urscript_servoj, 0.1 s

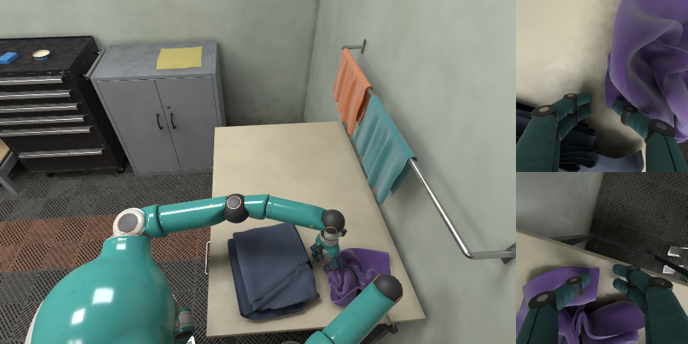R joints 124 38 -78 31 93 -90 -166, 731 -191 826, 8 1 -100, -99 -10 -8, 30, tips 0 -24 145, 12 23 147, -12 23 146. L joints 130 24 -85 31 -75 88 -39, 683 7 826, 2 -9 -100, 27 -96 9, 30, tips 0 24 146, 12 -23 147, -12 -23 147. Torso joints 302. Base. Camera 318 -354 1802, 21 64 -74, 95 -32 0
servoj([2.1709, 0.6701, -1.3587, 0.5346, 1.6229, -1.5683, -2.9031]) # right
rq_move(194) # right
set_thumb([0.000, -0.024, 0.145]) # right
set_index([0.012, 0.023, 0.147]) # right
set_middle([-0.012, 0.023, 0.146]) # right
servoj([2.2689, 0.4110, -1.4856, 0.5427, -1.3096, 1.5342, -0.6724]) # left
rq_move(194) # left
set_thumb([0.000, 0.024, 0.146]) # left
set_index([0.012, -0.023, 0.147]) # left
set_middle([-0.012, -0.023, 0.147]) # left
set_torso([0.302])
set_base([0.000, 0.000, 0.0000])

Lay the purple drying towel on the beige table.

servoj([2.1555, 0.6740, -1.3556, 0.5494, 1.6177, -1.5539, -2.8953]) # right
set_thumb([0.000, -0.024, 0.146]) # right
servoj([2.2557, 0.4114, -1.4873, 0.5495, -1.3133, 1.5207, -0.6704]) # left
